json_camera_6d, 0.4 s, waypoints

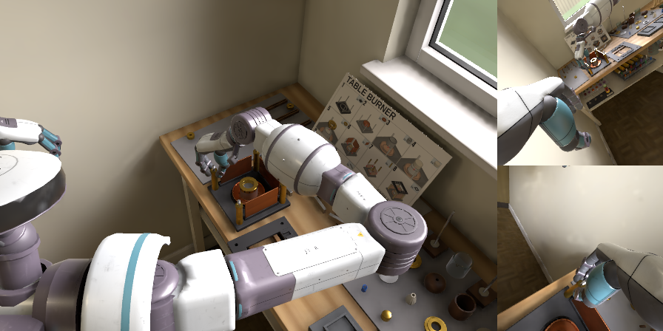R -103 15 1320, 0 65 76, -88 -36 32, 10, tips 21 42 153, 34 72 154, 9 72 154. L -542 -3 1131, 0 66 75, -87 37 -32, 58, tips 21 -19 153, 30 -97 154, 6 -97 155. Base. Camera 1100, 0 -66 -75
{"right": {"position": [-0.103, 0.015, 1.320], "rotation": [-0.483, 0.663, -0.572, -0.876, -0.364, 0.317], "gripper": 0.010, "thumb": [0.021, 0.042, 0.153], "index": [0.034, 0.072, 0.154], "middle": [0.009, 0.072, 0.154]}, "left": {"position": [-0.542, -0.003, 1.131], "rotation": [0.485, 0.657, -0.578, -0.875, 0.367, -0.317], "gripper": 0.058, "thumb": [0.021, -0.019, 0.153], "index": [0.030, -0.097, 0.154], "middle": [0.006, -0.097, 0.155]}, "base": [0.000, 0.000, 0.000]}

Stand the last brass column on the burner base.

{"right": {"position": [-0.103, 0.016, 1.321], "rotation": [-0.483, 0.658, -0.577, -0.875, -0.371, 0.310], "gripper": 0.014, "thumb": [0.022, 0.039, 0.153], "index": [0.034, 0.074, 0.154], "middle": [0.009, 0.074, 0.154]}, "left": {"position": [-0.541, -0.003, 1.132], "rotation": [0.493, 0.651, -0.577, -0.870, 0.375, -0.321], "gripper": 0.058, "thumb": [0.022, -0.019, 0.153], "index": [0.030, -0.096, 0.155], "middle": [0.006, -0.097, 0.154]}, "base": [0.000, 0.000, 0.000]}
